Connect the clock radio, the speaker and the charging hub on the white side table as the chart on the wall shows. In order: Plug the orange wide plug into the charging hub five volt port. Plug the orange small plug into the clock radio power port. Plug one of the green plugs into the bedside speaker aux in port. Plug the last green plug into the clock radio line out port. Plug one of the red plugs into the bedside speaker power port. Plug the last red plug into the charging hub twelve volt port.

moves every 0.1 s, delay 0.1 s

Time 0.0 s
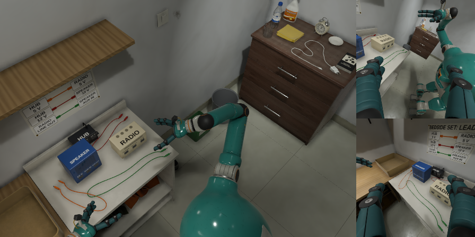C554 R479788442407538498499503600126t500425646i512574647m488574647e580804486 L427806357552531580584466458126t500575645i512426647m488426647e429846276

hold
R500497500 L500497500
R501489500e499492500 L501489500e500492503
R502480499500500501500e500484500 L501480499500500501500e501484505
R502474499e501476499 L501473499e501477505
R501472500e502473498 L501472500e501474504
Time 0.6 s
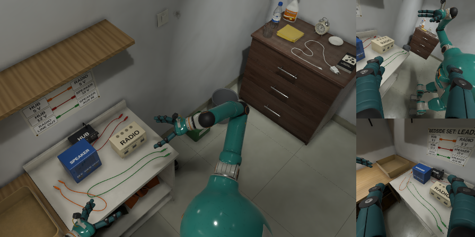C554 R479781441407537498499503600126t500425646i512574647m488574647e580800486 L428799357551531580585467458126t500575645i512426647m488426647e429842278

R500474500e503474497 L501475500500500500500e502476502
R500480500501500500500e504477497 L500480500e503479501
R499485501e505480498 L499485501e505483501
R498491501500500499500e505483499 L498491501500500499500e507486500
R498499501499500499500 L498499501e505495500
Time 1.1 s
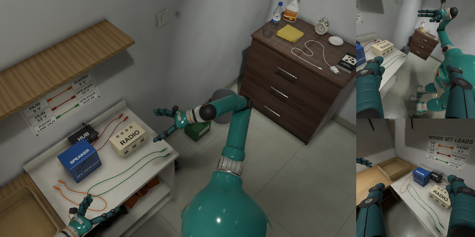C554 R479770442407537498499502600126t500425646i512574647m488574647e582787484 L428787357551531580585467458126t500575645i512426647m488426647e430829279

hold
hold
L500498500
hold
B502501501
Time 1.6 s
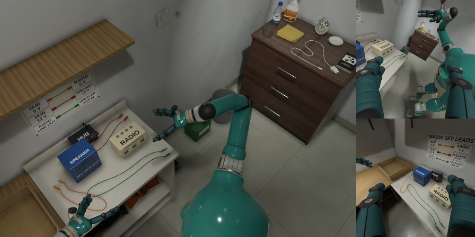C554 R479770442408538498499503600126t500425646i512574647m488574647e582785485 L427788357552531580584466458126t500575645i512426647m488426647e431828279

B508503503
B518506507
B530510512
B540515516
B548518520
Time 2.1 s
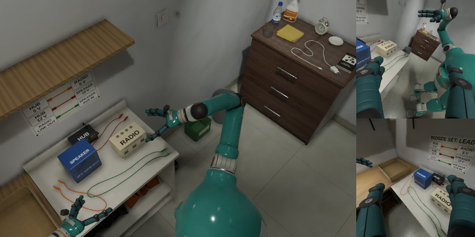C554 R467770441407538495496503600126t500425646i512574647m488574647e572785486 L418788355549531581586467461126t500575645i512426647m488426647e425828278

B554520522
R499500500 B559522524
B561523525
B562523525
B560522524
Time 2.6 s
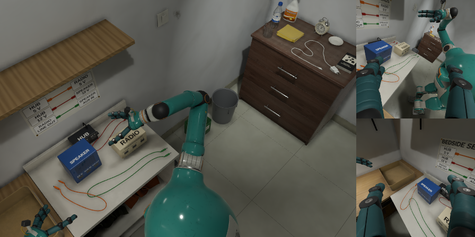C554 R426770436408538487487503599126t500425646i512574647m488574647e529785490 L384788347542531585589466468126t500575645i512426647m488426647e400828270

B556520523
L502499500 B550518521
B543516518
B534513514
B524509510
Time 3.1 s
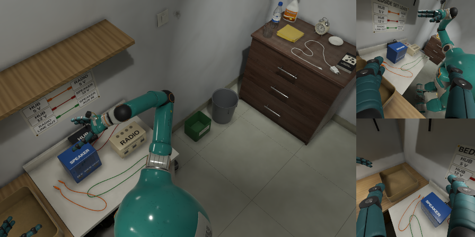C554 R392770430410538481480503598126t500425646i512574647m488574647e487785491 L357788337536531588591466475126t500575645i512426647m488426647e376828261

B514505506
hold
hold
hold
hold
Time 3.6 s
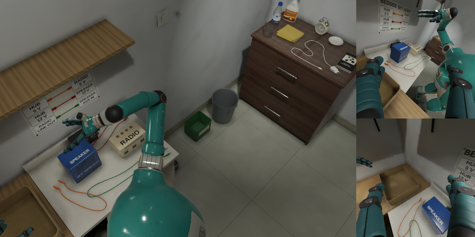C554 R384770427410538479478503598126t500425646i512574647m488574647e476785490 L351788334534531589591466477126t500575645i512426647m488426647e371828258

hold
hold
hold
hold
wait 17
R501504503500499499500
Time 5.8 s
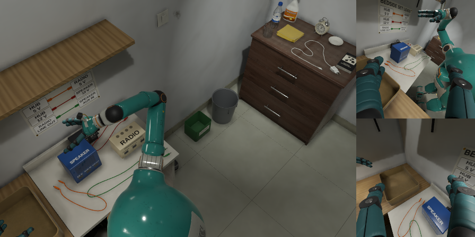C554 R383770427410538479478503598126t500425646i512574647m488574647e476785490 L351788334534531589591466477126t500575645i512426647m488426647e371828258

R501509506501498498500
R502516511502496497500
R503523516502495495500
R503530522502493494500
R504536526503490493500
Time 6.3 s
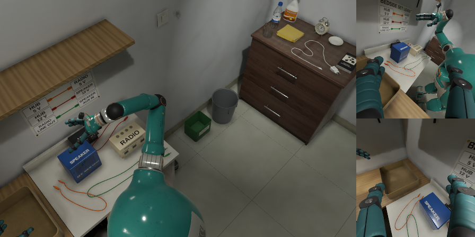C554 R385779433414544474472502596126t500425646i512574647m488574647e475794493 L351788334534531589591466477126t500575645i512426647m488426647e371828258

R504541529504488491500
R505543530504487490500
R505543531503485491500
R505543531502484491500
R504543531502482491500
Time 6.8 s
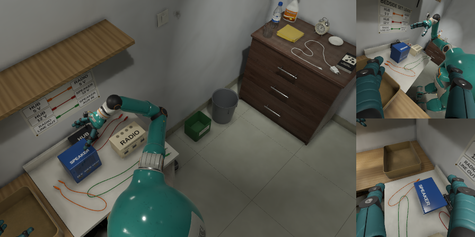C554 R387802449430557457449503586126t500425646i512574647m488574647e476819493 L351788334534531589591466477126t500575645i512426647m488426647e371828258

R504544531501481492500
R504544532500482493500
R504544532499482494500
R504543531498483495500
R504543531498484495500
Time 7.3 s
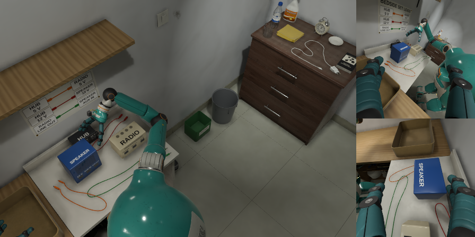C554 R390826465457564437424512564126t500425646i512574647m488574647e476830491 L351788334534531589591466477126t500575645i512426647m488426647e371828258

R504542529498486496500e493497501
R503540527497487497500e495489503
R504534523498490498500e494489504
R503527519498493499500e493491503
R502518513499495499500e493493502
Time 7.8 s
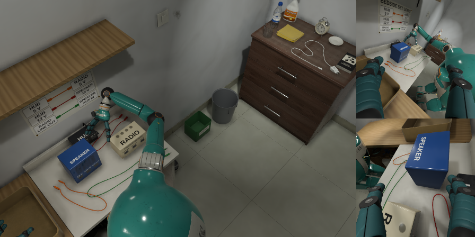C554 R393847479477562425412519544126t500425646i512574647m488574647e472829491 L351788334534531589591466477126t500575645i512426647m488426647e371828258

R501511509500497500500e494494502
R500506504500498500500e496497501
hold
R500500500
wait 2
R498503499
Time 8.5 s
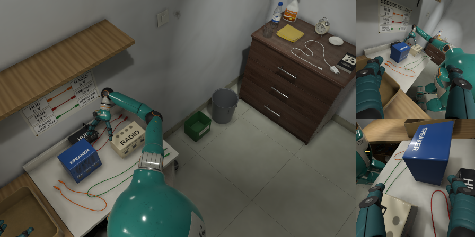C554 R393851482481561424410520539126t500425646i512574647m488574647e470827492 L351788334534531589591466477126t500575645i512426647m488426647e371828258

R497507498
R495513496
R492517495
R490520494
R490521493
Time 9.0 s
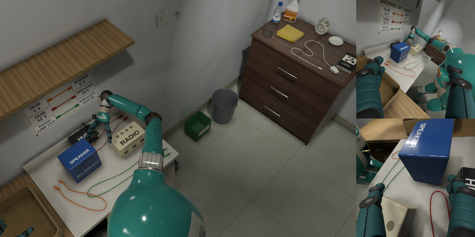C554 R391856480481561424410520539126t500425646i512574647m488574647e468830491 L351788334534531589591466477126t500575645i512426647m488426647e371828258

R490520492
R490515492
R491510491
R490506491
R490505491
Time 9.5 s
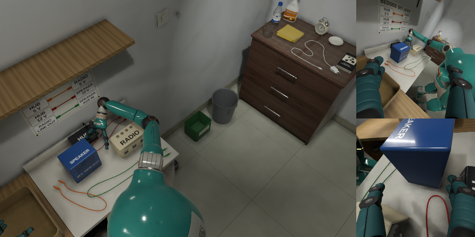C554 R386865476481561424410520539126t500425646i512574647m488574647e465835489 L351788334534531589591466477126t500575645i512426647m488426647e371828258

R492504491
R494502493
R496501496
hold
R499500499
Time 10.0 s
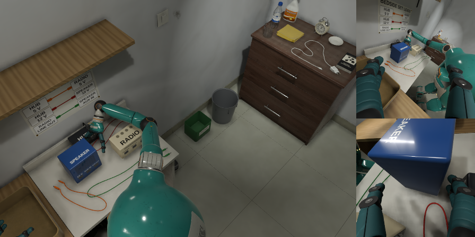C554 R382867472481562424410520539126t500425646i512574647m488574647e462837488 L351788334534531589591466477126t500575645i512426647m488426647e371828258

hold
R500500500
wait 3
R501500501
hold
hold
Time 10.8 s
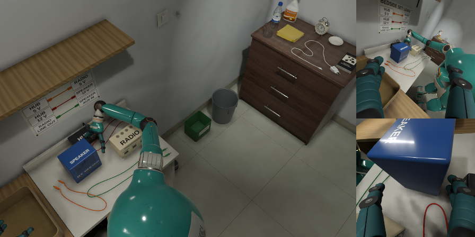C554 R382867472481562424410520539126t500425646i512574647m488574647e462837488 L351788334534531589591466477126t500575645i512426647m488426647e371828258

hold
R501500498
R503500497
R506500496
R508500495
R509500493
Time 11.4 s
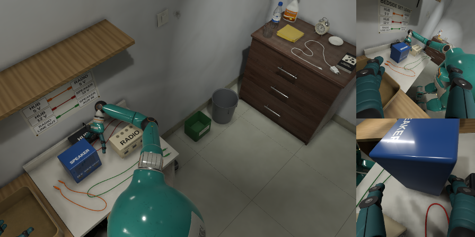C554 R383867471481562424410520539126t500425646i512574647m488574647e464837488 L351788334534531589591466477126t500575645i512426647m488426647e371828258

R509500493
R511500492
R512500491i500492503m500495502
R512500490i500489505m500492504
R512500490i500486506m500490504
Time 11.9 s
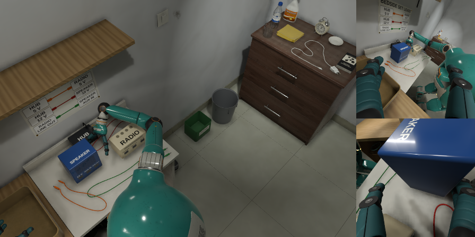C554 R388867468479562424411520541126t500425646i512583642m488581644e470837488 L351788334534531589591466477126t500575645i512426647m488426647e371828259

R512500489i500484507m500488505
R512500488i500482507m500487505
R512500488i500481508m500486505
R511500488i500479508m500486505
R508500489i500479508m500487505
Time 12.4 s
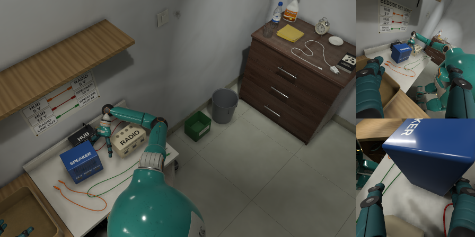C554 R393867466478562425411520542126t500425645i512581643m488578645e477837488 L351788335534531589591466477126t500575645i512426647m488426647e371828259

R506500490i500479507m500488504
Ri500479507
Rm500492503
Ri500481506m500495502
Rm500497501
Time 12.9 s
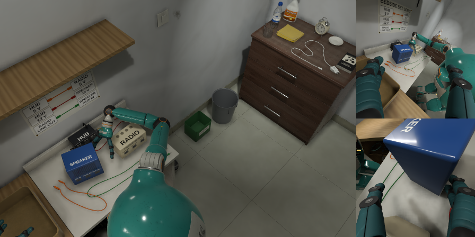C554 R395867464478562425412520542126t500425646i512574646m488569648e480837488 L351788334534531589591466477126t500575645i512426647m488426647e371828258

Rm500499501
Ri500484505m500501500
Rm500501500
Rm500502499
Rm500503499
R501500497i500485504m500504498
R501498500
R502494504m500503499
R504488507
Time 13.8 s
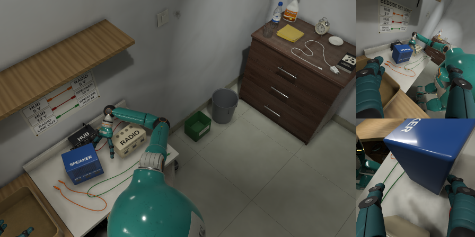C554 R395867464479562424411520541126t500425646i512572647m488572647e479837488 L351788334534531589591466477126t500575645i512426647m488426647e371828258

R507478509i500488504
R509470508i500492503
R509465505503497502500i500495502
R507462502507495504500i500498501e505476506
R503460498514492507500i500499500e501470507
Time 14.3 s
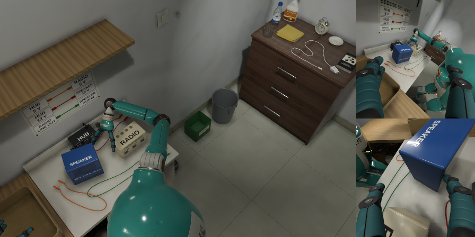C554 R399855468480563425410519539126t500425646i512565650m488574647e480831490 L351788334534531589591466477126t500575645i512426647m488426647e371828258

R500460493521488510500i500500499
R498461491525485511500i500504498
R497465492524484510500i500508497
R497473494518487507500i500508498
R498483496512492504500i500505498
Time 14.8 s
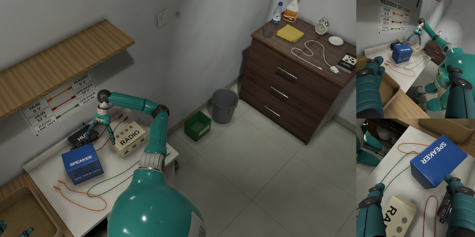C554 R399834466482584448402491520126t500425646i512569648m488574647e478813493 L351788334534531589591466477126t500575645i512426647m488426647e371828258

R499492498506496502500
hold
Ri500501500
hold
Rt500501499i500498500m500500499
Rt500502500i500492502m500494501
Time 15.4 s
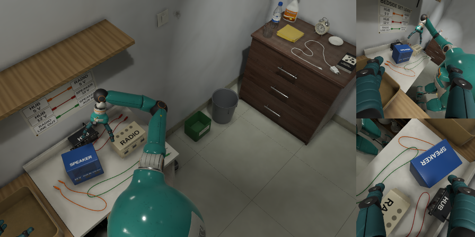C554 R398830465482588456402486511126t500425645i512574646m488574647e477808494 L351788334534531589591466477126t500575645i512426647m488426647e371828258

Rt500505501i500481505m500481505
Rt500508502i500481504m500481505
Ri500481504m500481504
Rt500507501i500481502m500481502
Rt500506501i500481501m500481501
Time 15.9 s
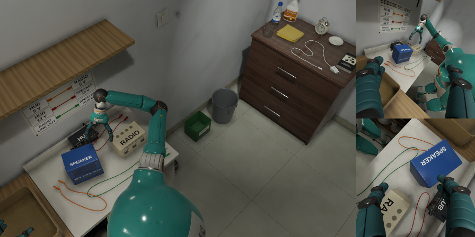C554 R398830465482588456402486511102t500433647i512552652m488553652e477808494 L351788334534531589591466477126t500575645i512426647m488426647e371828258

Rt500507501i500481500m500481500
Rt500508501i500481499m500481499
Rt500507500i500481497m500481497
Rt500508500i500482497m500481497
Rt500509499i500482495m500482495
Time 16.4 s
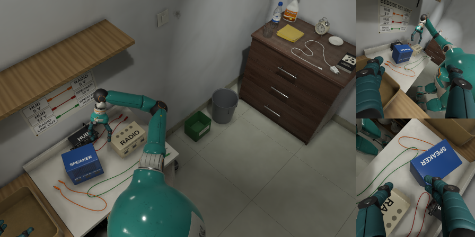C554 R398830465482588456402486511063t500444648i512523651m488524651e477808494 L351788334534531589591466477126t500575645i512426647m488426647e371828258

Rt500510498i500482494m500482494
R500500500501500500500t500510498i500485494m500485494
R497500497504499501500t500507498i500489494m500488494
R492500493507498503500i500493495m500492495
R486499486513496505500i500495495m500494495
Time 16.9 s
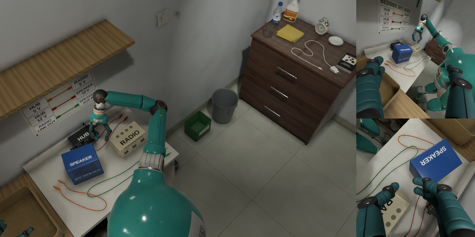C554 R397830464482590460402484509027t500457646i512501643m488501643e477807494 L351788334534531589591466477126t500575645i512426647m488426647e371828258

R482499482518494506500i500496496m500496496
R483499483516494505500m500497497
R489500489511496504500e491483498
R491500492509496504500i500499499e475527504
R488501491509496503500e468533505
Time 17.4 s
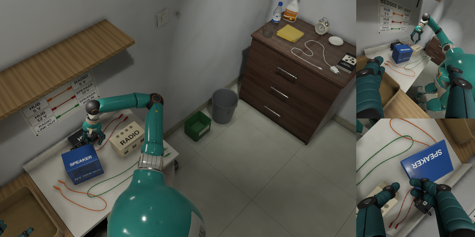C554 R390829457476595482403475495021t500458645i512496638m488496638e472792493 L351788334534531589591466477126t500575645i512426647m488426647e371828258

R487500489509496503500e475508501
R489500489510496503500e482498499
R485499486511494504500
R476501479514489504500
R467500471516485505500e442510488
